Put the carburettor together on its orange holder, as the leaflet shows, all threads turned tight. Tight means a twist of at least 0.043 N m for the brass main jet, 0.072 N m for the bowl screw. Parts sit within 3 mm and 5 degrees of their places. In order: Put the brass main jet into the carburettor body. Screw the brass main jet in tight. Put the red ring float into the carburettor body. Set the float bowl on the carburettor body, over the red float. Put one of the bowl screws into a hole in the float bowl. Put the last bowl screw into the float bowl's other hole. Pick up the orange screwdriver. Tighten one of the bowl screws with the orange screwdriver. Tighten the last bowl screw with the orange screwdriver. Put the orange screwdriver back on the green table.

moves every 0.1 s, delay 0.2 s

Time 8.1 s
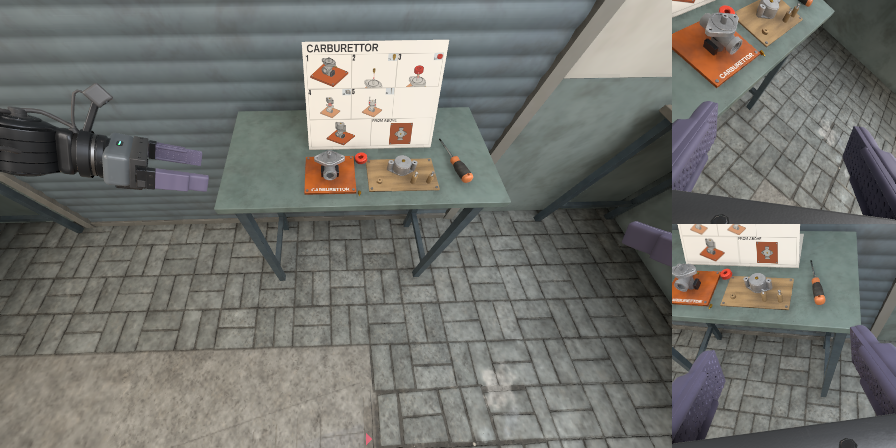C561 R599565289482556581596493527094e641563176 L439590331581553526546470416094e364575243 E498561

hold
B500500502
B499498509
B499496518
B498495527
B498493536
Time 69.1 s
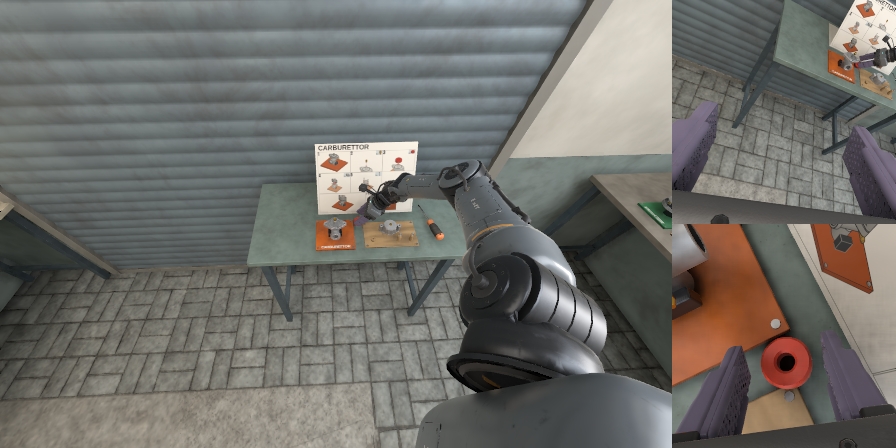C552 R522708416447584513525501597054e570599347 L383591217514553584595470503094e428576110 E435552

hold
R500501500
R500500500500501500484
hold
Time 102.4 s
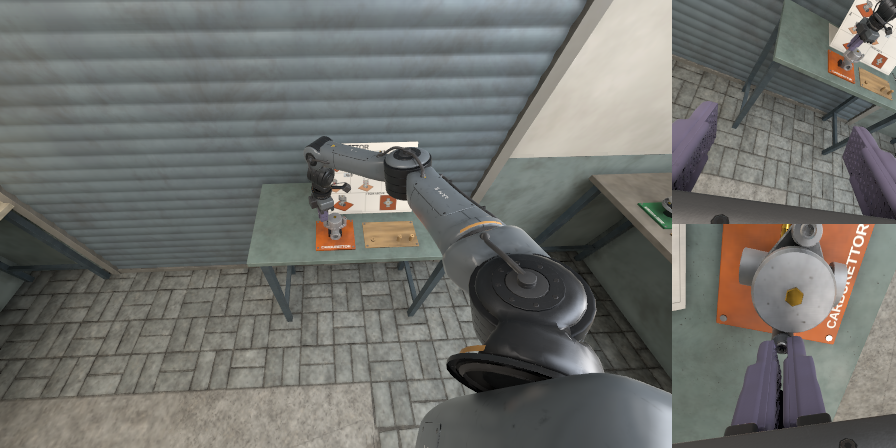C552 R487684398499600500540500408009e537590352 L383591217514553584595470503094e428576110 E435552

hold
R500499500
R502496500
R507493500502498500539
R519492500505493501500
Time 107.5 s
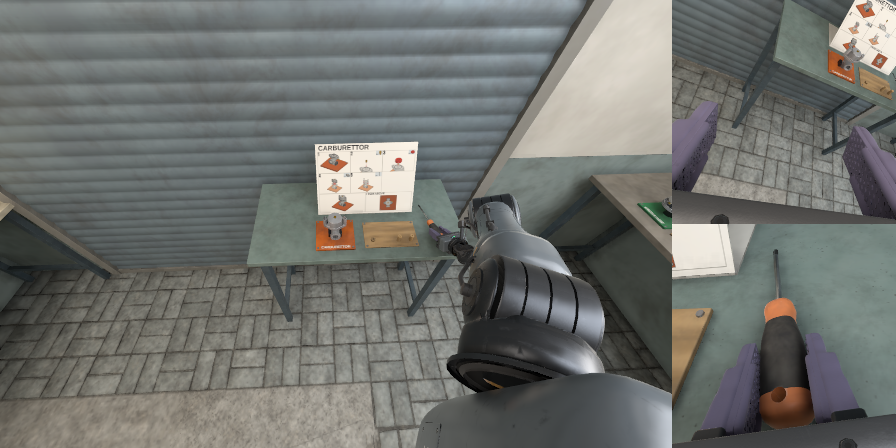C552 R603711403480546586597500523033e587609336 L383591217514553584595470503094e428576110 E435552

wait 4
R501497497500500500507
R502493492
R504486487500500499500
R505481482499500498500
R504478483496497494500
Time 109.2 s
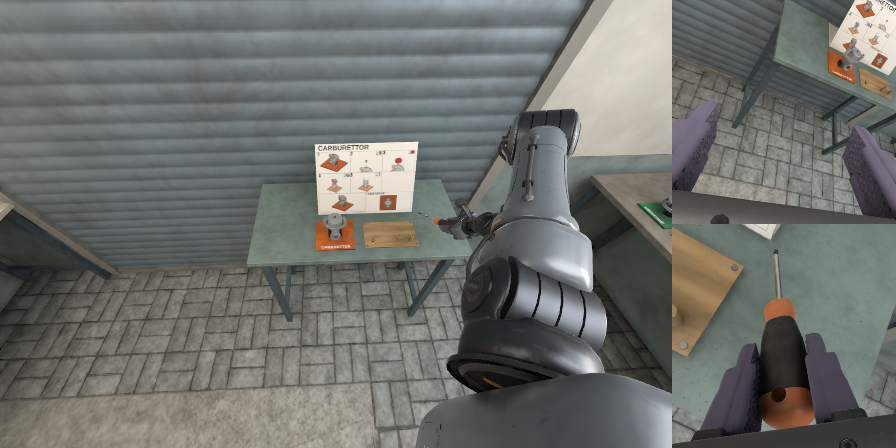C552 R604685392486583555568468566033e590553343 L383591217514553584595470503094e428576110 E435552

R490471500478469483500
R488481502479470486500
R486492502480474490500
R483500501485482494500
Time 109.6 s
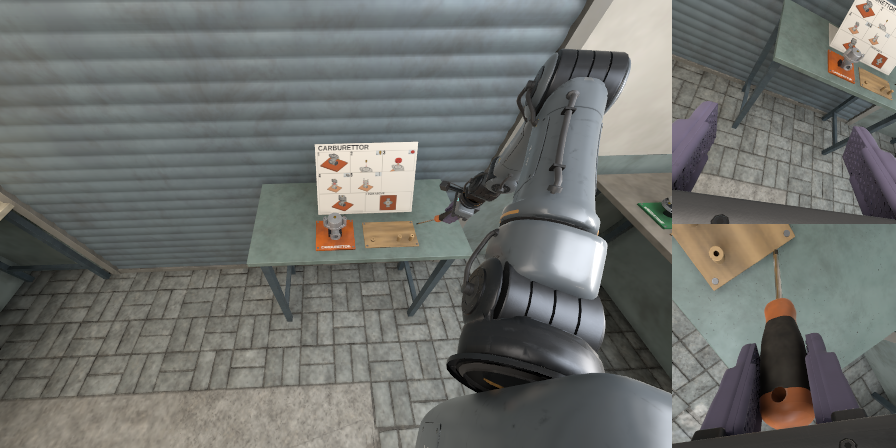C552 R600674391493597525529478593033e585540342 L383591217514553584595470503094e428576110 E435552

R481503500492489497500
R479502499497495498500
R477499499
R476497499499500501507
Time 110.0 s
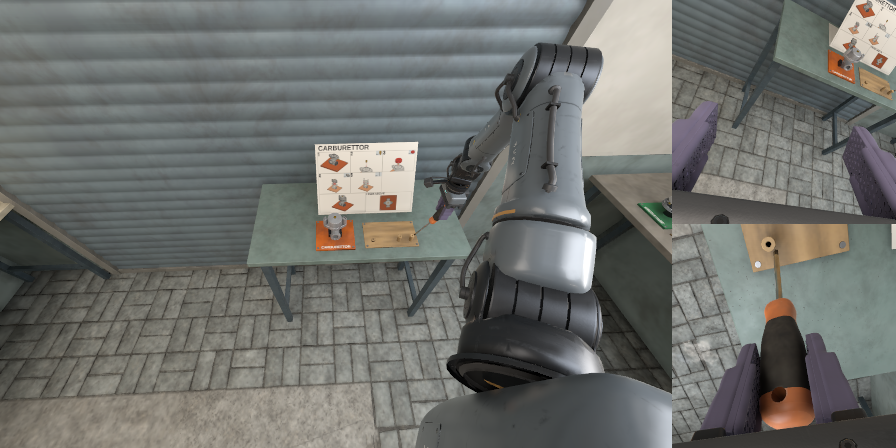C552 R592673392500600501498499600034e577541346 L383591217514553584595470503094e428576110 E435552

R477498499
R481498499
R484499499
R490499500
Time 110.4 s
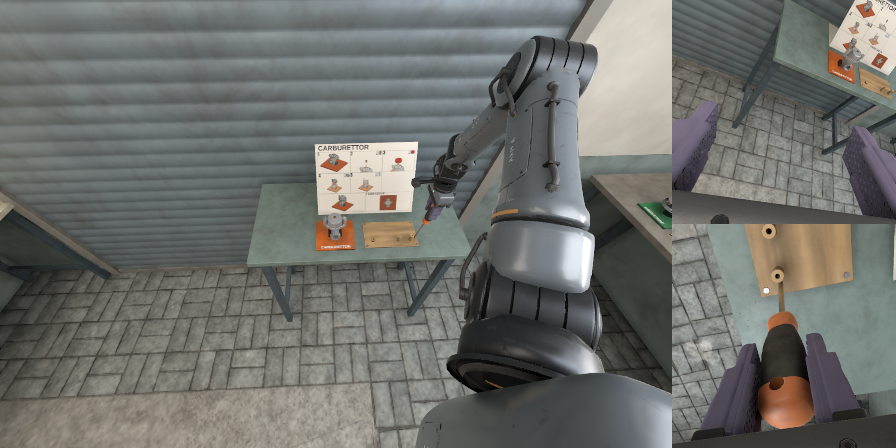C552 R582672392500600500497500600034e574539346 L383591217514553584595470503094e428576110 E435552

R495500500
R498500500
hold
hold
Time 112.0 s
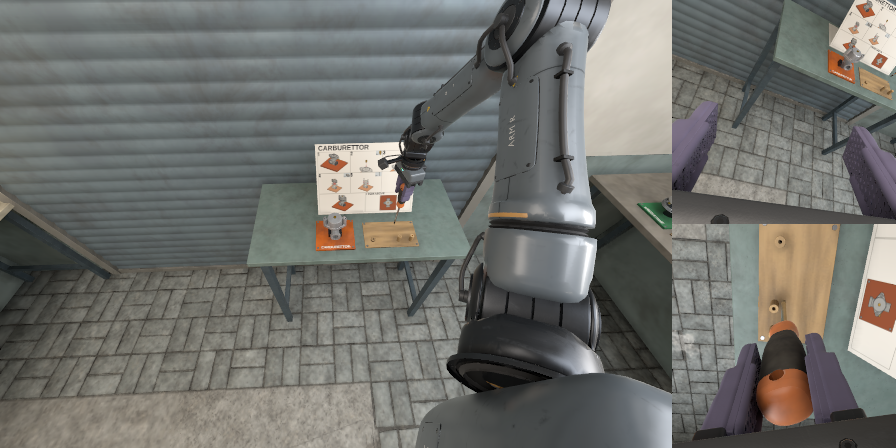C552 R549649395500600501468499595033e559522340 L383591217514553584595470503094e428576110 E435552

R451484504500488500500
R451486504500487500500e478500499
R450489505500487500500e483505502
R451492505500488500500e485508505
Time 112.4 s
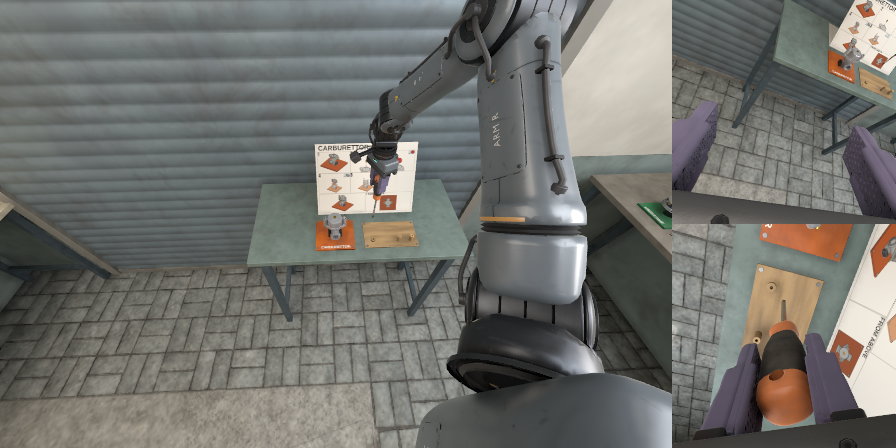C552 R528642397500600500451500587033e548521340 L383591217514553584595470503094e428576110 E435552

R458495504500490501500e486509505
R468498503500492501500e490509505
R482499502e494506503
R492499501501498500500e497502501
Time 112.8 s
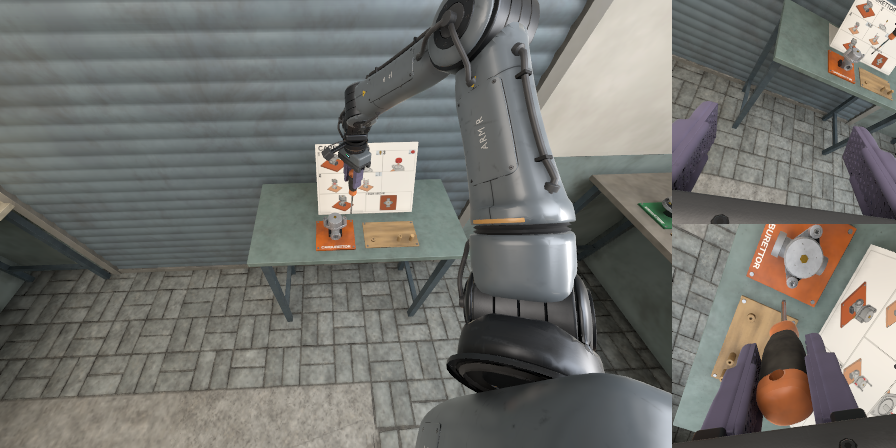C552 R510640399500600500438500578033e542524342 L383591217514553584595470503094e428576110 E435552

hold
R500499500500500500500
hold
hold
R500503500
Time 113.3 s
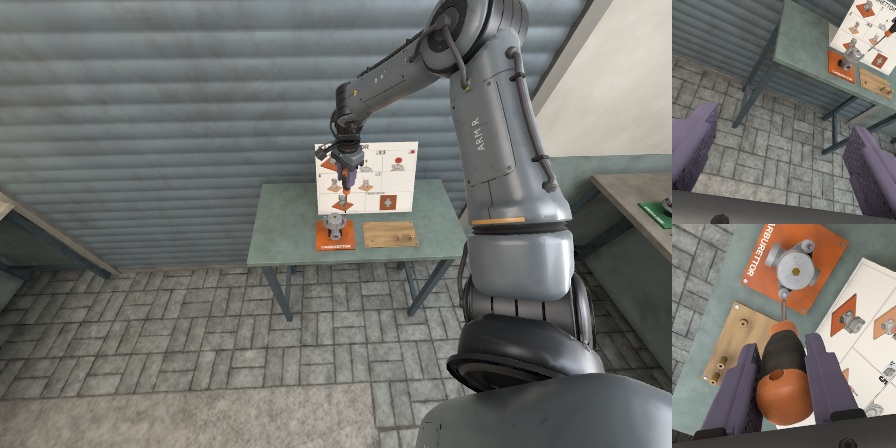C552 R507639399500600500436500577033e541525342 L383591217514553584595470503094e428576110 E435552

R499506500
R499509500
R499511500
R500510500
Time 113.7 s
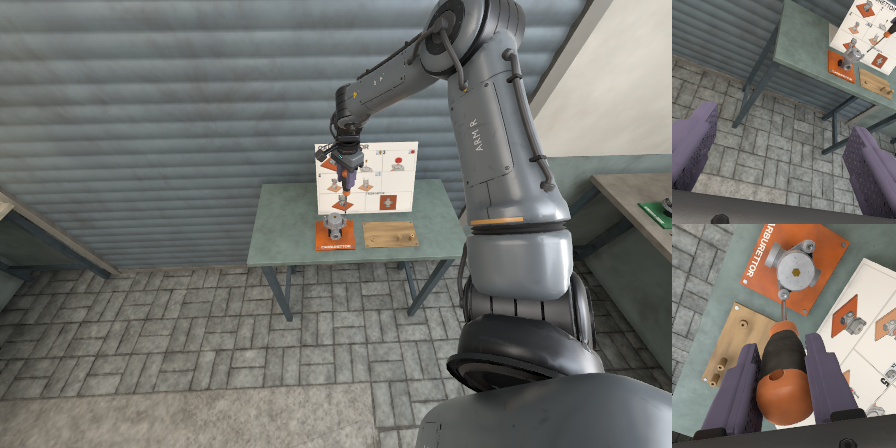C552 R507642399500600500436500577033e541526343 L383591217514553584595470503094e428576110 E435552

R500508500
R500505501
hold
R501502500
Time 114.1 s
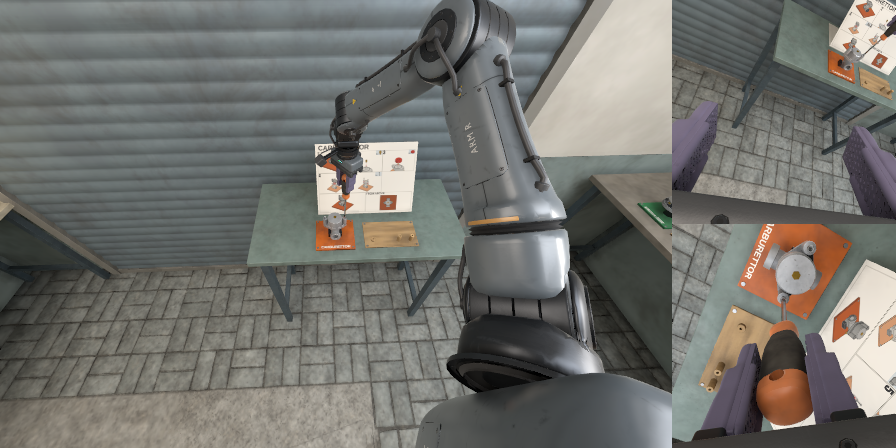C552 R507645399500600500436500577033e540528344 L383591217514553584595470503094e428576110 E435552

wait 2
R500503500500524500500
R499503500500548500500
R500502500500555500500
R500502500500556500500
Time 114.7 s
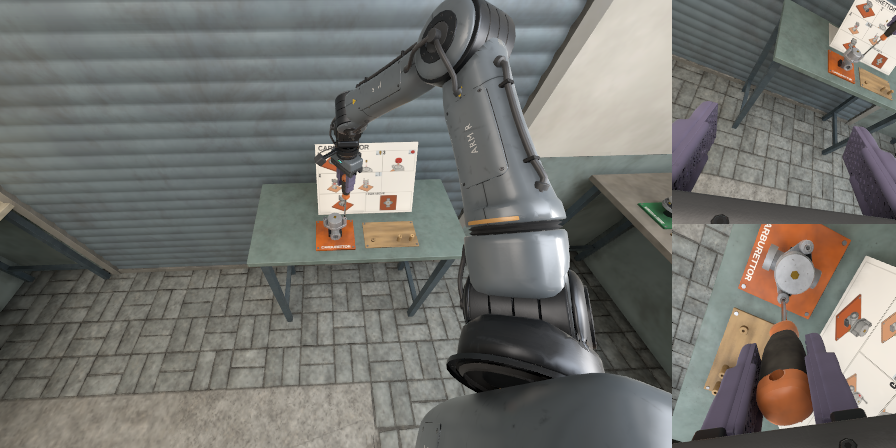C552 R507645400500600500457500590033e542530345 L383591217514553584595470503094e428576110 E435552

R501502500500557501500
R501502500500557501500
R501502500500556501500
R501502500500556501500
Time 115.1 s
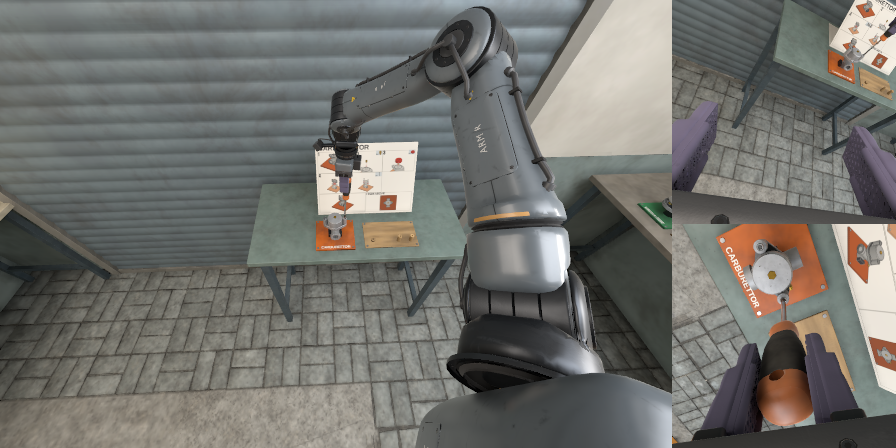C552 R507645400500600500539499592033e549535348 L383591217514553584595470503094e428576110 E435552

R501502500500556501500
R501502499500557501500
R500502499500557501500
R500502499500556501500
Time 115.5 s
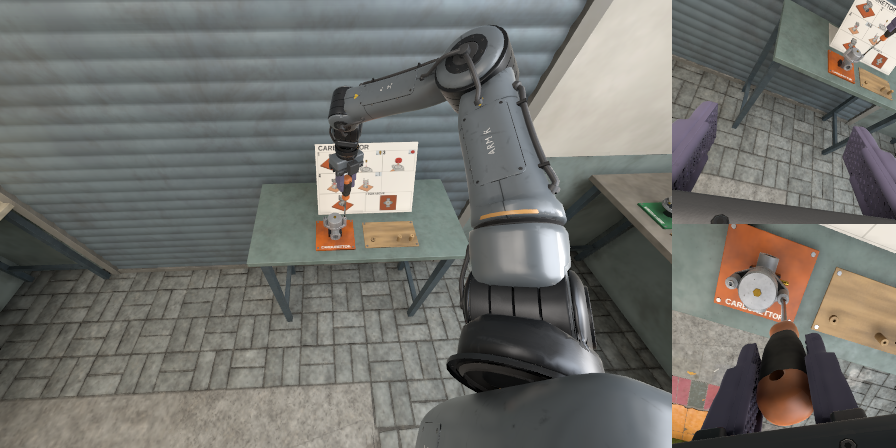C552 R507645400501600501595499531033e554541350 L383591217514553584595470503094e428576110 E435552

R500502499500556501500
R500502499500556501500
R500502499500557502500
R500502499500557502500
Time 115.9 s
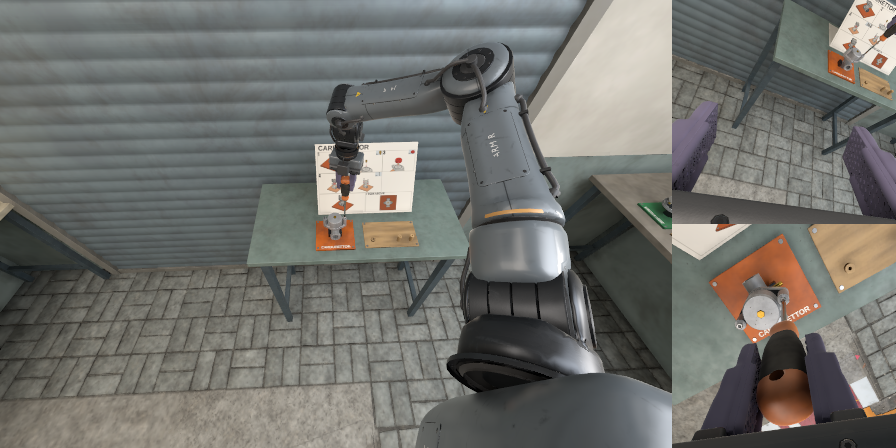C552 R507645400501600501591499459033e556545351 L383591217514553584595470503094e428576110 E435552

R499502499500556501500
R499502500500556501500
R499502500500557501500
R499502499501557501500
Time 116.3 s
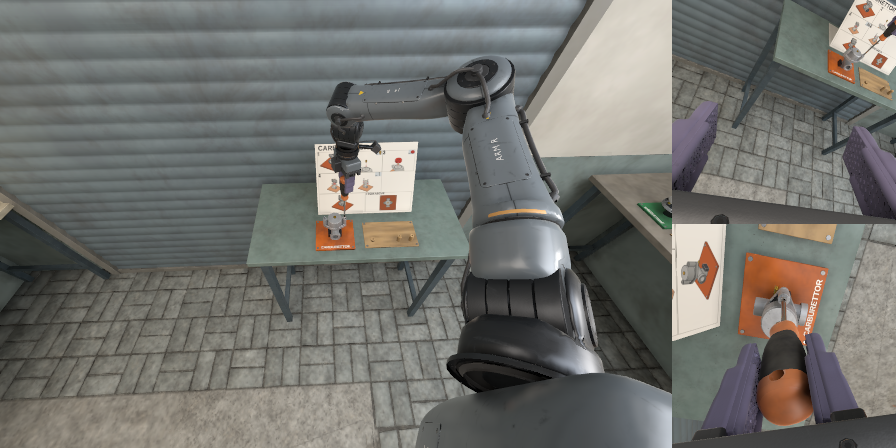C552 R507645399501600500518500402033e558550353 L383591217514553584595470503094e428576110 E435552

R499502499501556501500
R499502500501556501500e501500500
R499502501500557501500
R499501500501552501500
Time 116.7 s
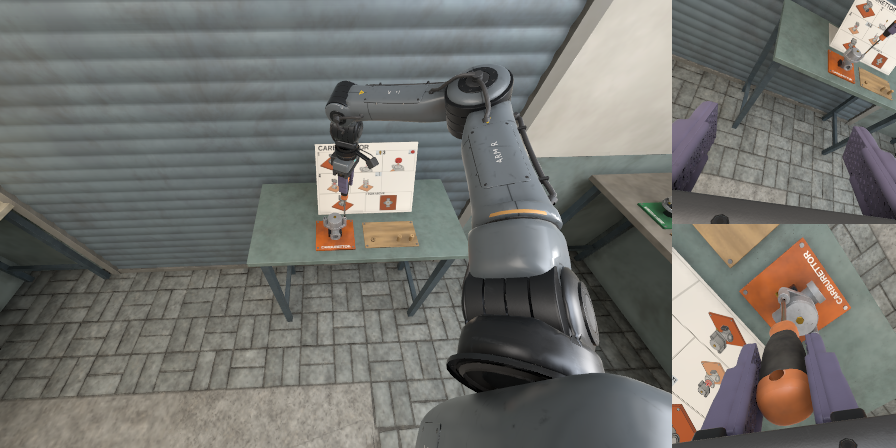C552 R507645399501600500447501415033e559552353 L383591217514553584595470503094e428576110 E435552

R499498500501530501500
R500494500501503501500e502492498
R500494501500474501500
R500497501500453500500
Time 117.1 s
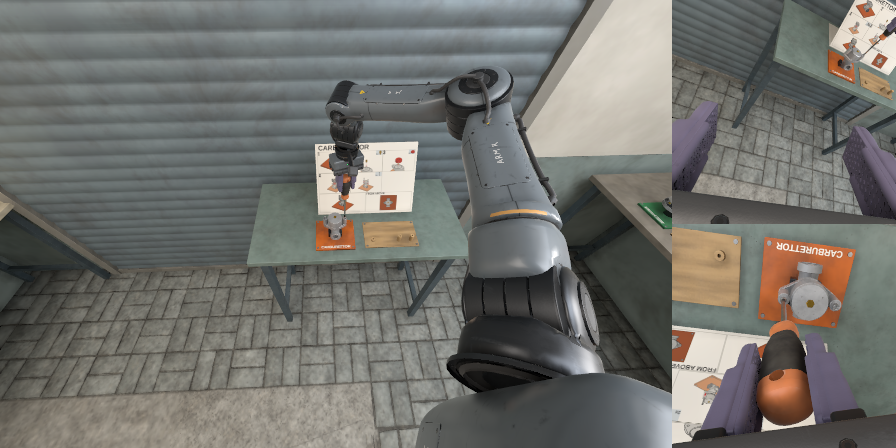C552 R507645399500600500405500468033e560551353 L383591217514553584595470503094e428576110 E435552

R501500500500445499500
R500499500500444500500
R501499501500444500500
R501500500500443500500
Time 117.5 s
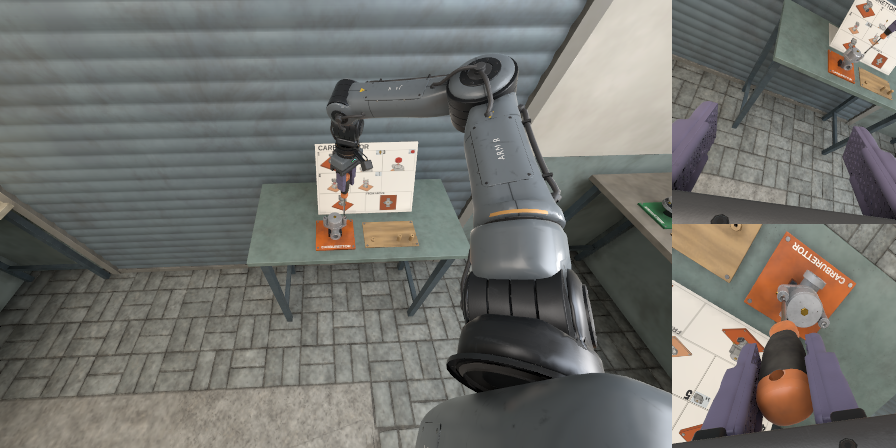C552 R507644399500600500448500415033e558546352 L383591217514553584595470503094e428576110 E435552

R500500500501443500500
R500500501501444500500
R500500501500444499500e492490497
R500500501500443499500
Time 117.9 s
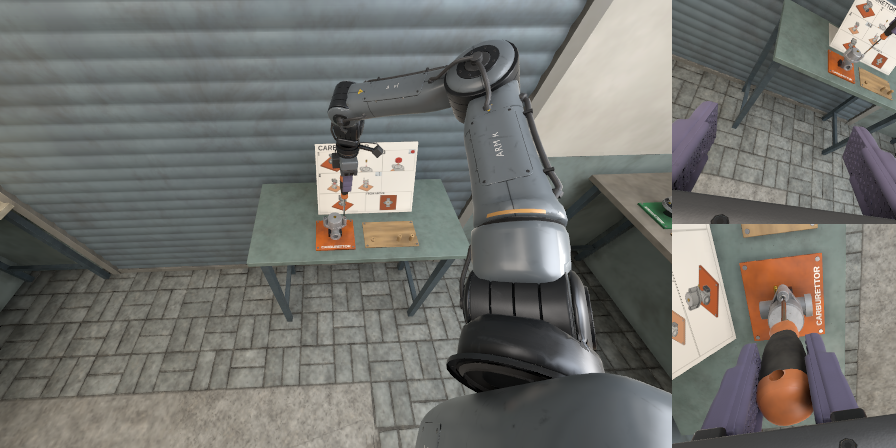C552 R507644399500600500520500402033e556543351 L383591217514553584595470503094e428576110 E435552

R500500501500443500500
R500499500500444500500
R499499500500443500500
R499500501500443500500
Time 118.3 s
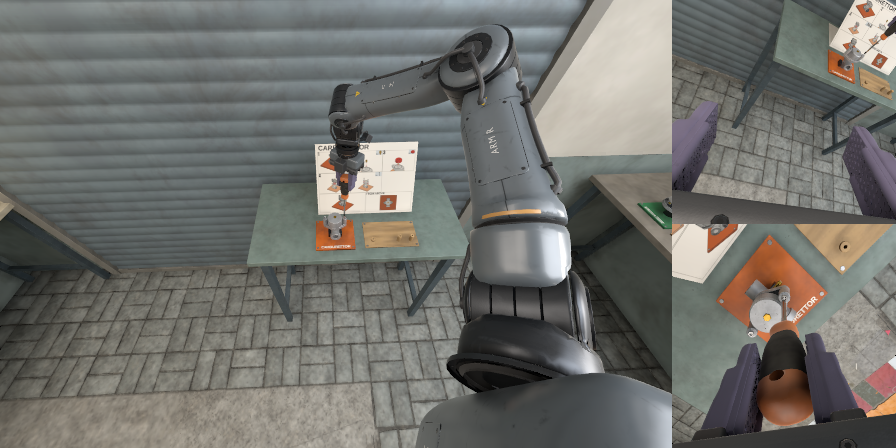C552 R508644400500600500592500461033e551536349 L383591217514553584595470503094e428576110 E435552

R499500501500444500500
R499500500500444500500
R499500500500443500500
R500500500500443500500
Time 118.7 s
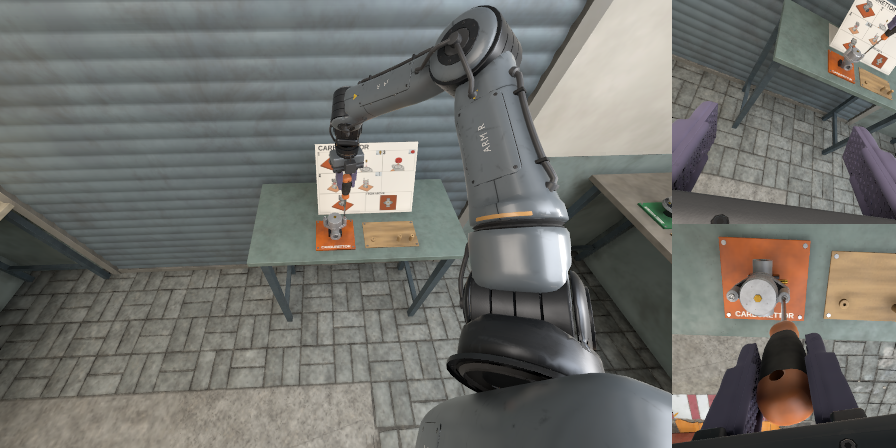C552 R507644400500600500589500545033e545531346 L383591217514553584595470503094e428576110 E435552

R500499500500444500500
R500499499500444500500e488493494
R499500499500444500500e495497497
R500500500500448500500e498500500
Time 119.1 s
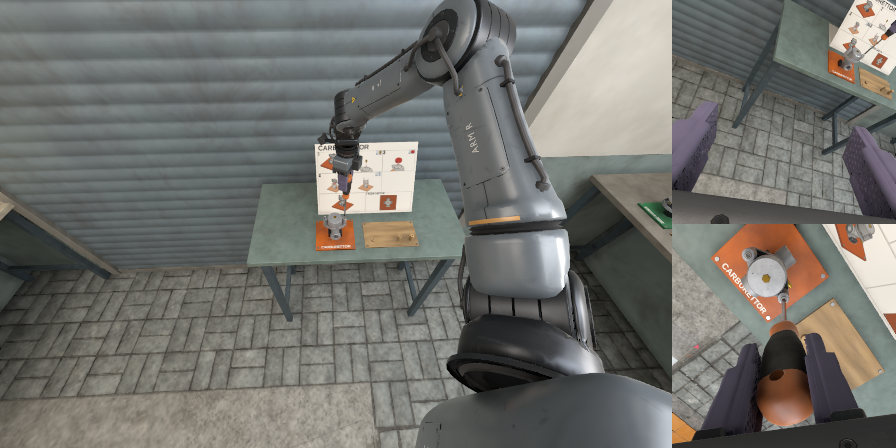C552 R507644400500600500534500594033e540528344 L383591217514553584595470503094e428576110 E435552

R500500500500467500500
hold
R500500500500498500500
hold
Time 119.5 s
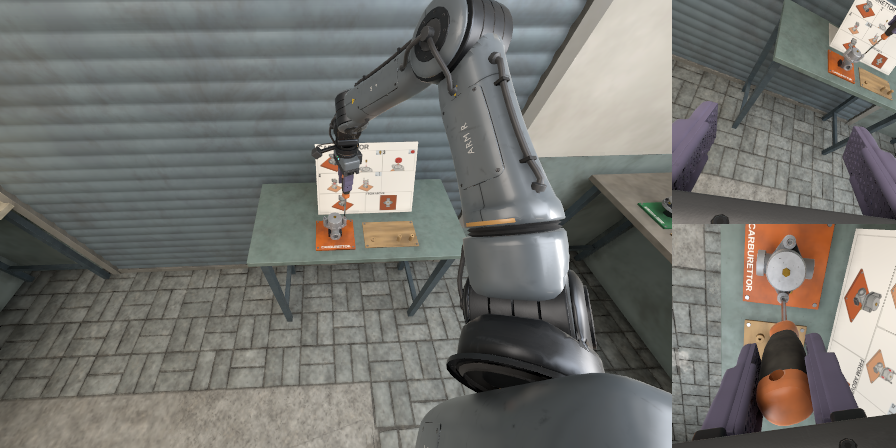C552 R507644400500600500465500594033e538527343 L383591217514553584595470503094e428576110 E435552

hold
R500503500
R500506500500504500500
R500505501500524500500
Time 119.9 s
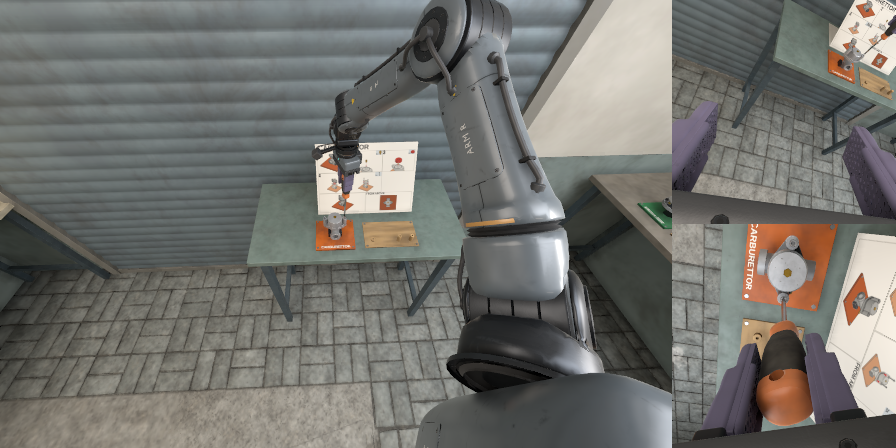C552 R507644400500600500463500593033e538527343 L383591217514553584595470503094e428576110 E435552

R500502501500546500500
R500502500500556501500
R501502500500558501500
R501502500500558501500
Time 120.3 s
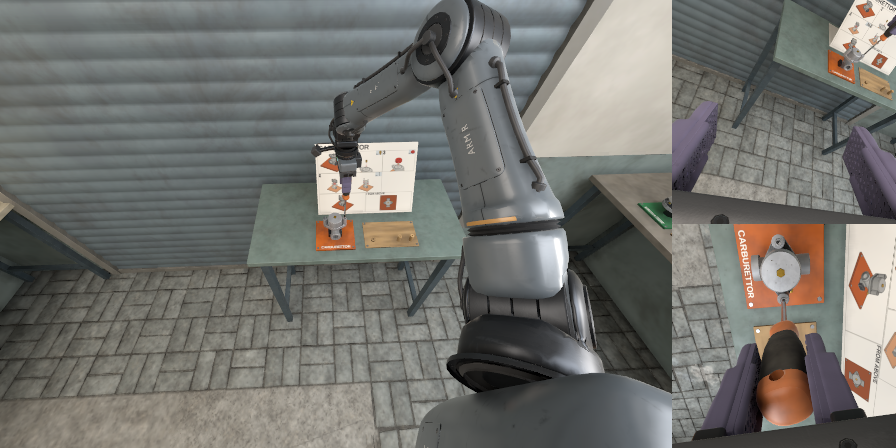C552 R507645400501600500509500600033e542530345 L383591217514553584595470503094e428576110 E435552

R501502500500558501500
R500502500500558501500
R500502499500558501500
R500502499500557501500
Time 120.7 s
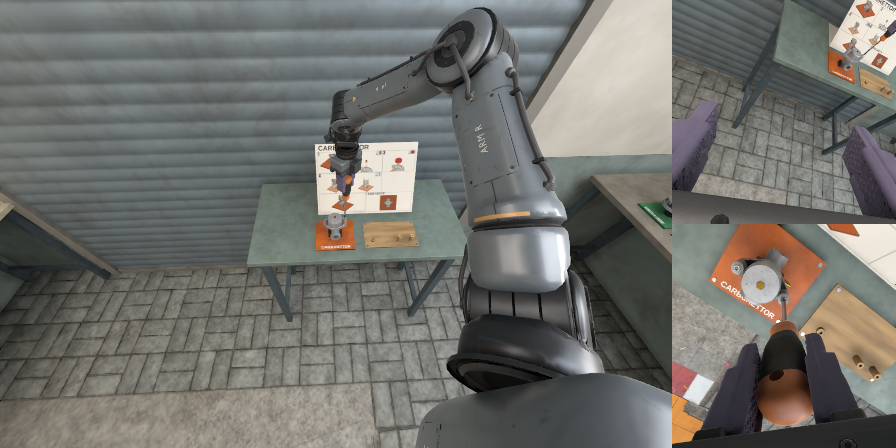C552 R507645400500600500582500557033e549536348 L383591217514553584595470503094e428576110 E435552

R500502499500557501500
R500502499500558501500
R500502499500558501500
R500502499500558502500
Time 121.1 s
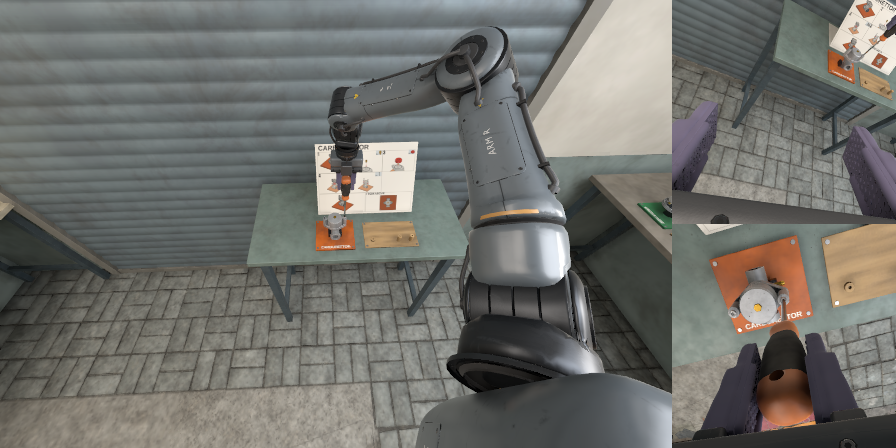C552 R507645400501600500599499485033e553540350 L383591217514553584595470503094e428576110 E435552

R500502499500558502500
R499502499500558501500
R499502499500558501500
R499502499500558501500
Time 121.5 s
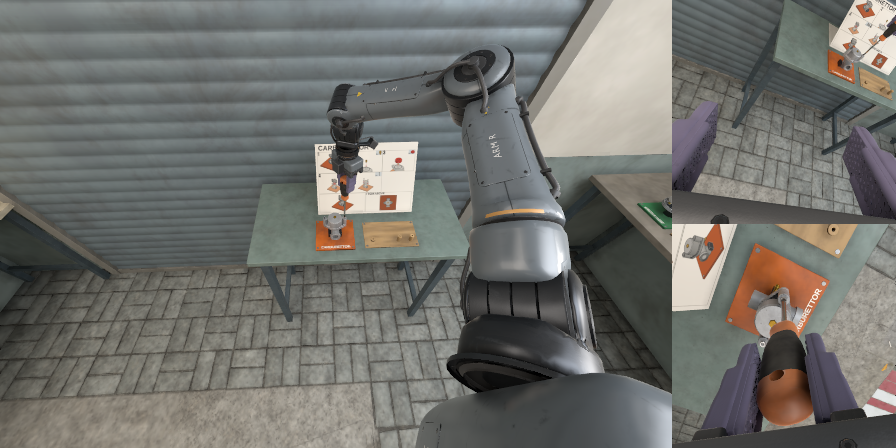C552 R508645400501600500552500415033e557546352 L383591217514553584595470503094e428576110 E435552

R499502500500558501500
R499502500500558501500
R499502499501558501500
R499502500501558501500
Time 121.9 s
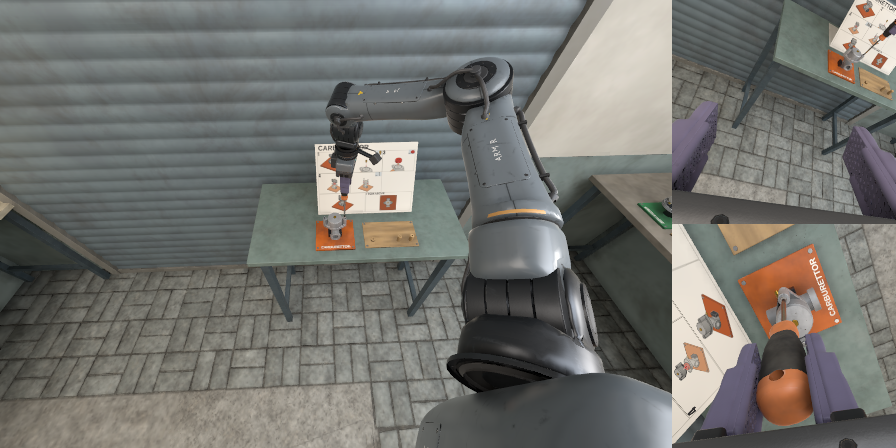C552 R507645399501600500458500409033e558551353 L383591217514553584595470503094e428576110 E435552

R499501500501553501500
R499498500501531501500
R500494501500503501500
R500494501500474501500
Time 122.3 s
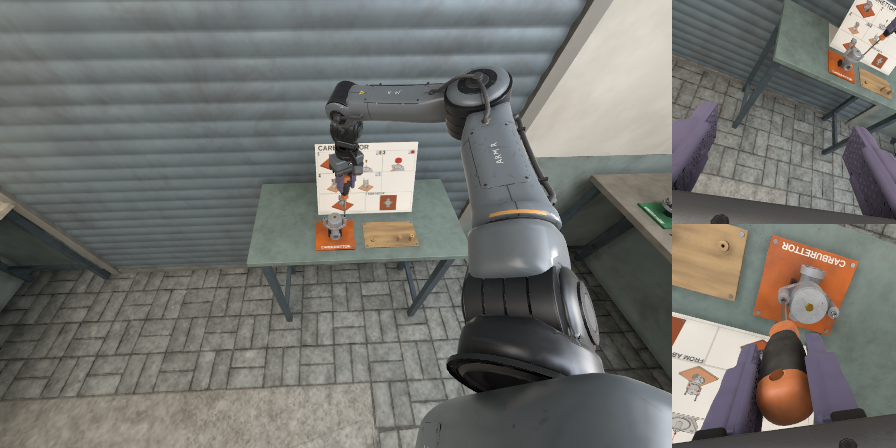C552 R507645399501600500408501461033e559553353 L383591217514553584595470503094e428576110 E435552

R500497500500454500500
R500500500500445499500
R500500501500444500500
R501500500500444500500
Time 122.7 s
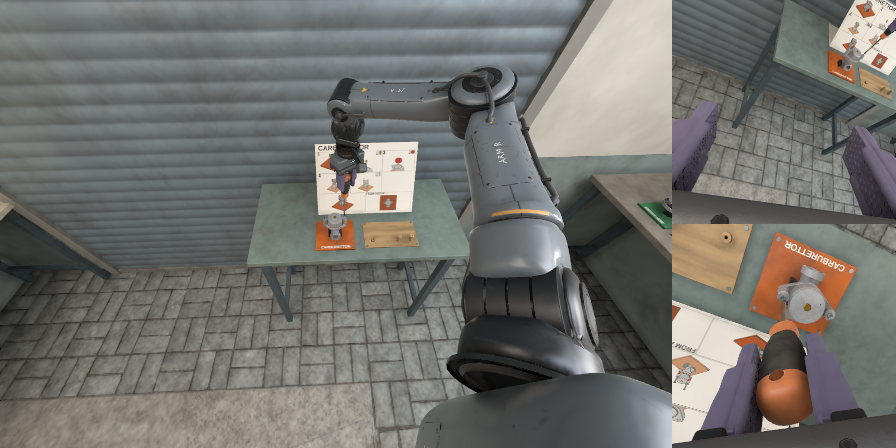C552 R507644399500600500430500428033e559550353 L383591217514553584595470503094e428576110 E435552

R501500500501443500500
R500500501500443500500
R500499501500444500500
R500499501500443500500
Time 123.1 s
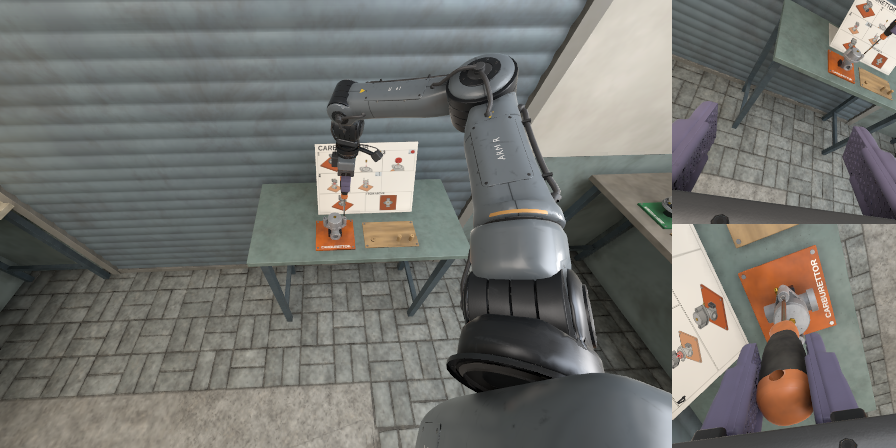C552 R507644399500600500509500400033e558546352 L383591217514553584595470503094e428576110 E435552

R500500501500443500500
R499500501501444500500
R499499500501444500500e494490497
R500499500500443500500
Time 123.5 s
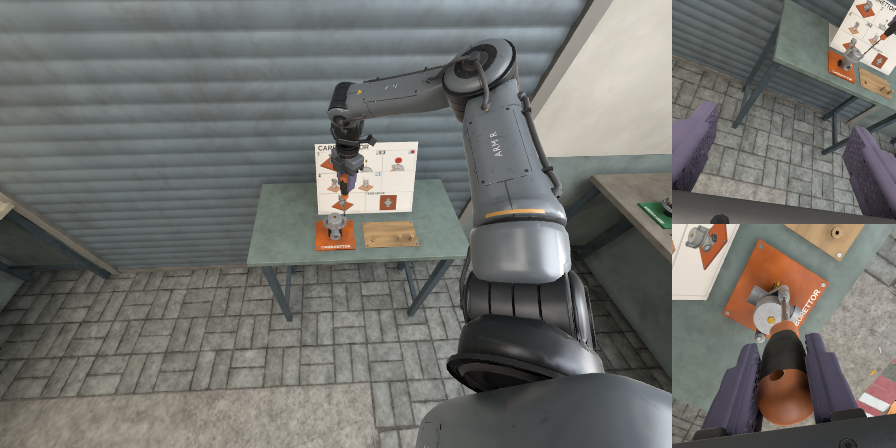C552 R507644400500600500582500442033e555541350 L383591217514553584595470503094e428576110 E435552

R500500500500443500500
R499500501500444500500
R499500501500444500500
R499500500500443500500
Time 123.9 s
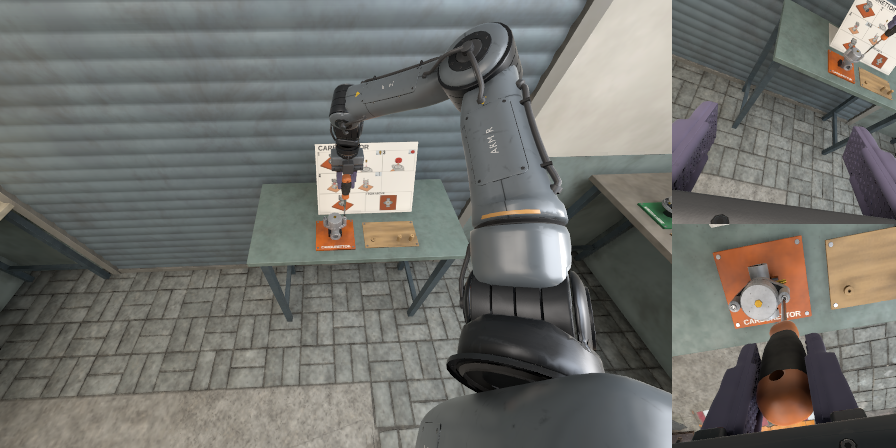C552 R507644400500600500597500525033e550536348 L383591217514553584595470503094e428576110 E435552

R500500499500443500500
R500500499500444500500
R499500500500444500500
R499500500500443500500
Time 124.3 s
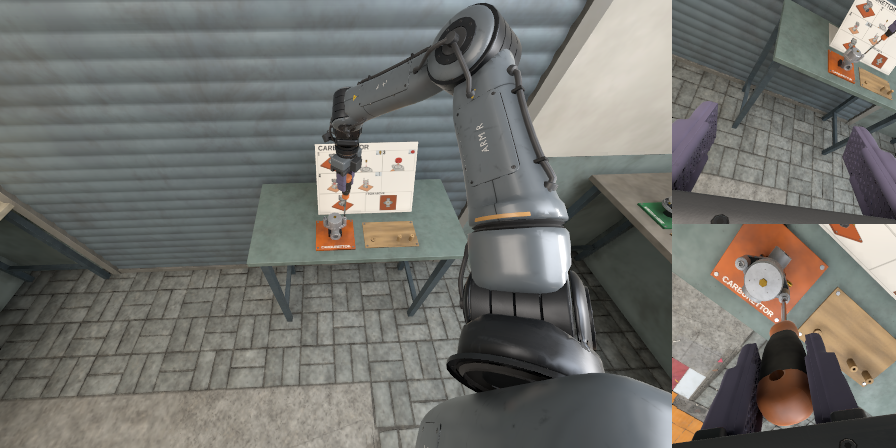C552 R507644400500600500544500590033e544530346 L383591217514553584595470503094e428576110 E435552

R500499500500447500500
R500499500500468500500
R500500500500489500500
hold
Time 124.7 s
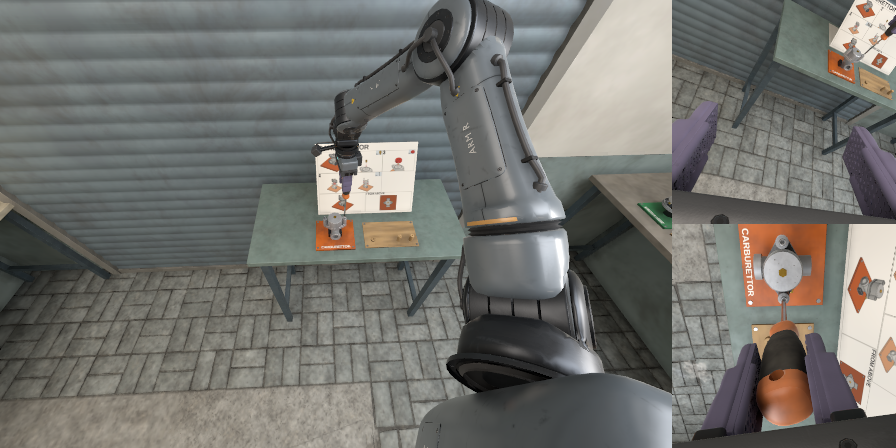C552 R507644400500600500467500594033e538527343 L383591217514553584595470503094e428576110 E435552

hold
R500503500
R500506500500504500500
R500505501500524500500
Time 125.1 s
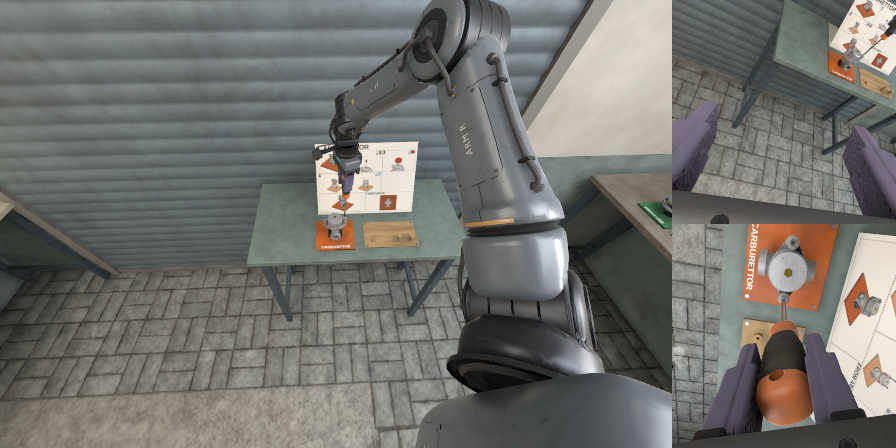C552 R507644400500600500463500593033e537527343 L383591217514553584595470503094e428576110 E435552

R500502501500546500500
R501502500501556500500
R501502500501558501500
R501502500500558501500
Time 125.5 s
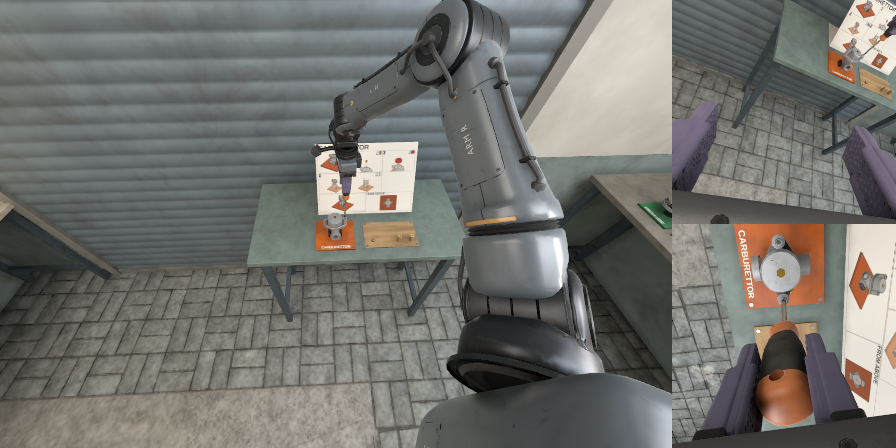C552 R507646400501600500509500600033e542530345 L383591217514553584595470503094e428576110 E435552

R501502500500558501500
R501502500500558501500
R501502500500558501500
R500502499500558501500
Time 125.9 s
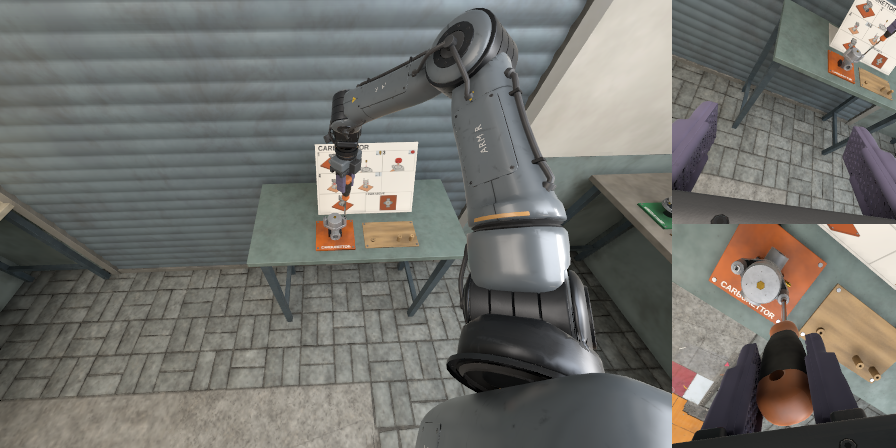C552 R507646400501600500575499566033e547534348 L383591217514553584595470503094e428576110 E435552

R500502499500558501500
R500502499500558501500
R500502499500558501500
R500502499500558501500
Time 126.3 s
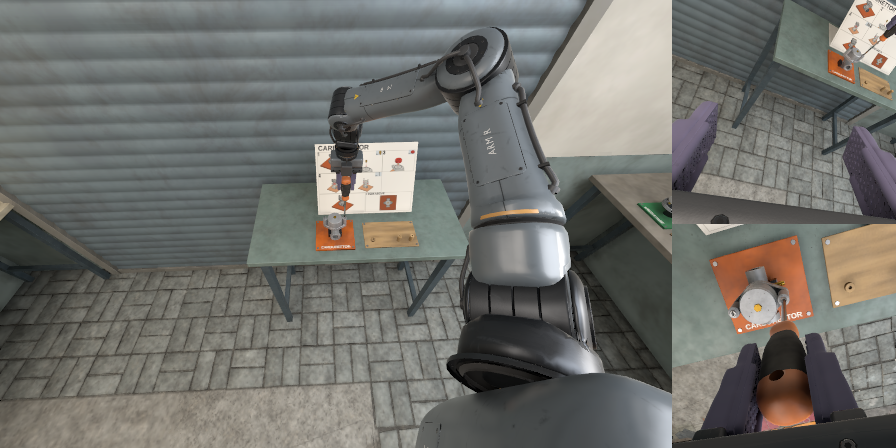C552 R507646400501600500597499474033e554542350 L383591217514553584595470503094e428576110 E435552

R500502499500558502500
R500502499500558502500
R499502499500558501500
R499502499500558501500
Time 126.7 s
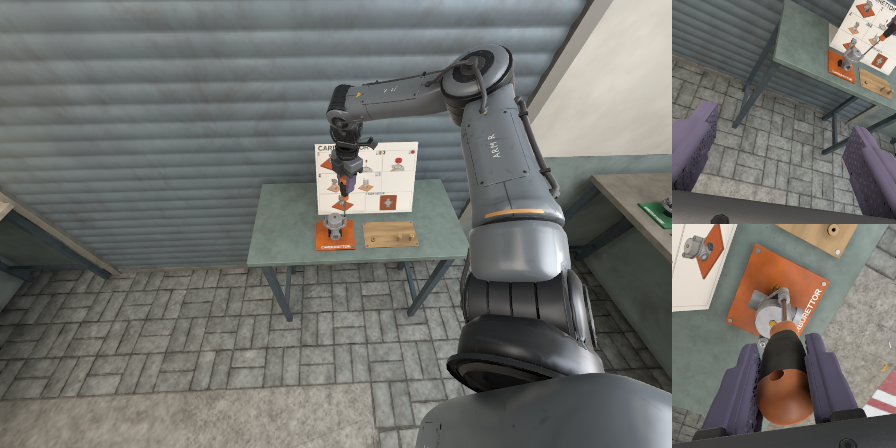C552 R508646400501600500542500409033e557547352 L383591217514553584595470503094e428576110 E435552

R499502500500558501500
R499502500500558501500
R499502500501558501500
R499502500501558501500e504506501
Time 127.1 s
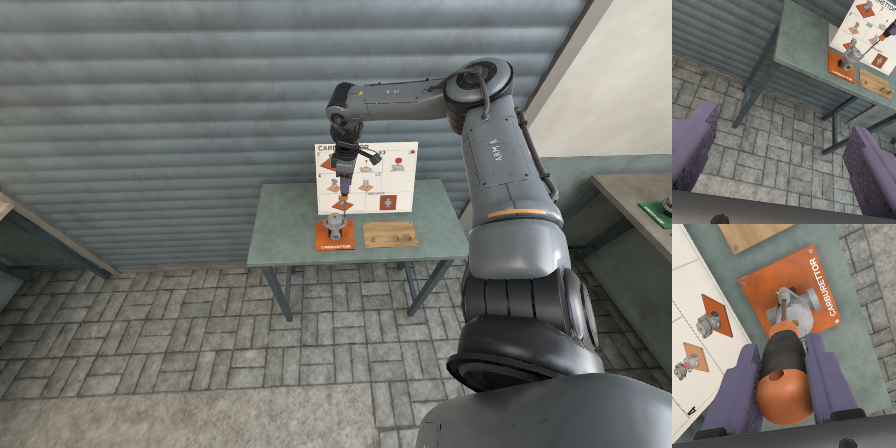C552 R507646399501600500458500409033e558551353 L383591217514553584595470503094e428576110 E435552

R499501500501554501500
R499498500501531501500
R500494500500503501500
R500494501500475501500
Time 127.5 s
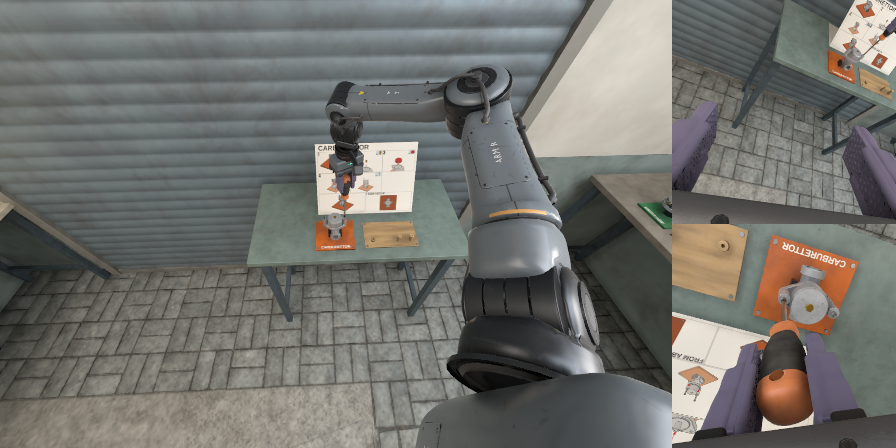C552 R507646399501600500406501466033e560553353 L383591217514553584595470503094e428576110 E435552

R500498501500454500500
R500500500500445500500
R500500500500443500500
R501499500501443500500
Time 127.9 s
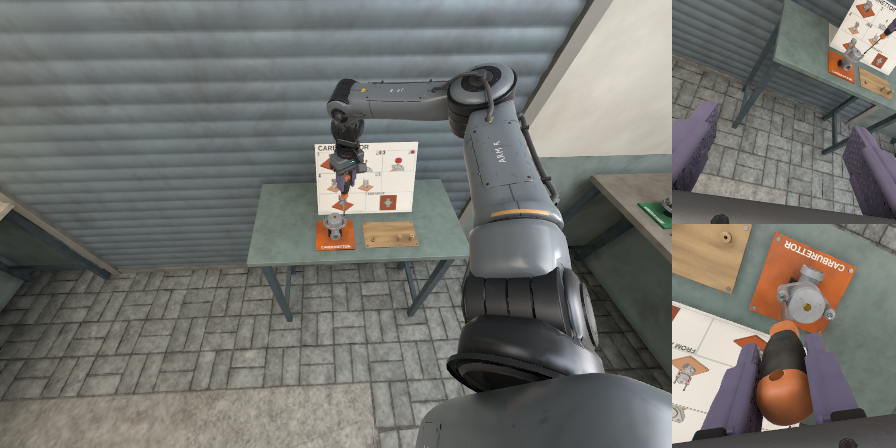C552 R507644399500600500423500436033e560551353 L383591217514553584595470503094e428576110 E435552

R501499501501444500500
R500500501500444500500
R499500501500443499500
R500500501500443499500
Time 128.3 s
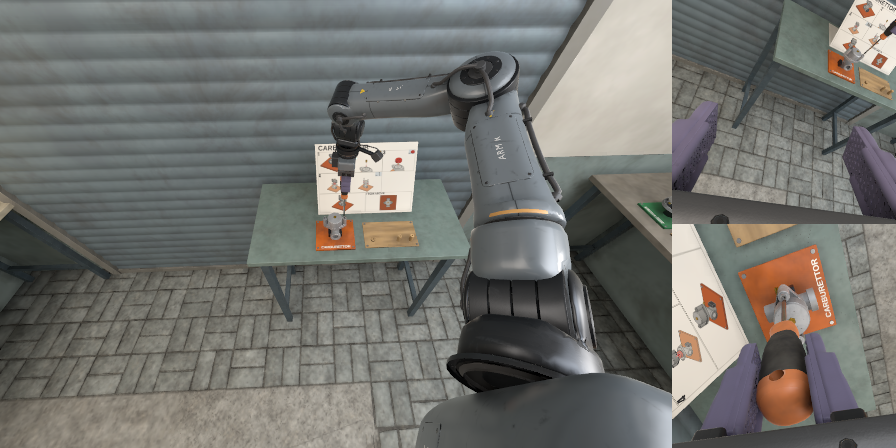C552 R508644400500600500509500400033e558546351 L383591217514553584595470503094e428576110 E435552

R500499501500444500500
R500499500500444500500
R500500501500443500500e494490496
R499500501500443500500
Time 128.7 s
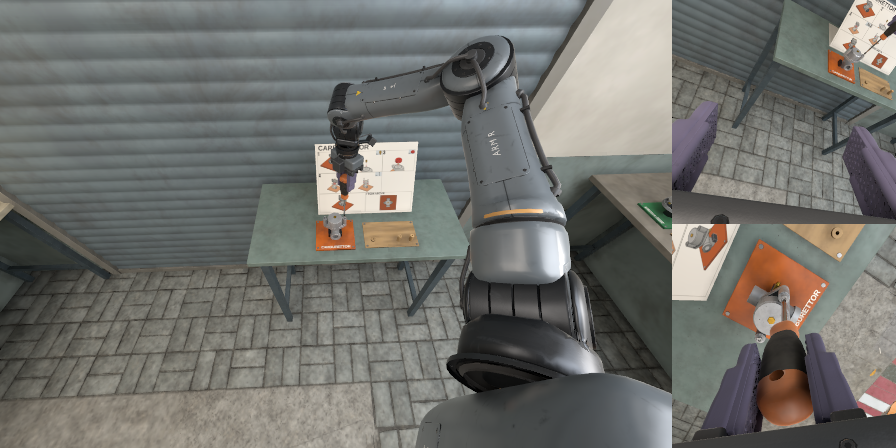C552 R507644400500600500575500434033e555541350 L383591217514553584595470503094e428576110 E435552

R500500500500444500500
R499499500500444500500
R499500500500443500500
R499500500500443500500
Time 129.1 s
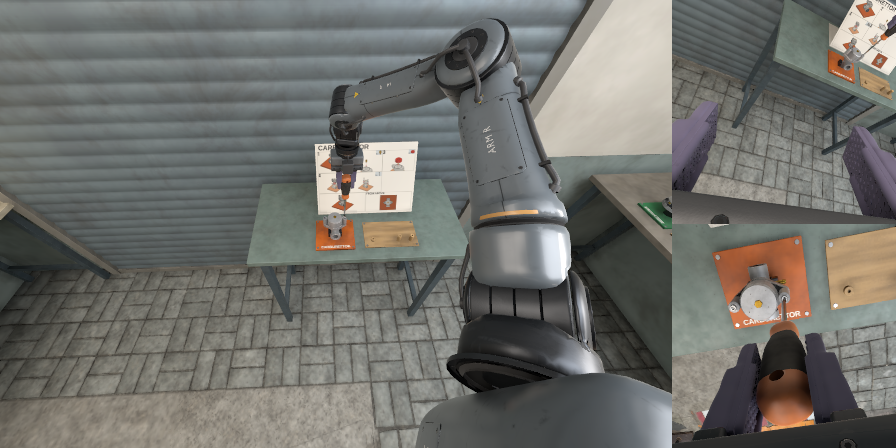C552 R507644400500600500597500524033e549535348 L383591217514553584595470503094e428576110 E435552

R500500500500444500500
R500500500500444500500
R500500500500443500500
R499499500500443500500
